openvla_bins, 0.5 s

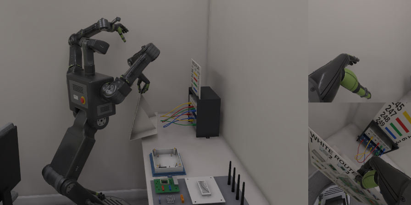R -88 -76 2206, -24 93 27, 96 19 21, 0, tips 16 37 124, 21 50 125, 4 48 124, -11 46 120, -28 48 109. L -201 -472 2239, 56 59 59, -7 74 -67, 96, tips 15 12 123, 21 -106 124, 4 -107 126, -13 -107 122, -28 -104 102. Base. Camera 905, -2 -95 -32

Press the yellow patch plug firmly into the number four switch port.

134 130 131 127 125 133 0 127 127 128 128 128 128 128 126 126 128 128 128 128 128 128 128 128 128 128 128 128 255 128 128 128 128 128 128 128 128 128 128 128 128 128 128 128 128 128 128
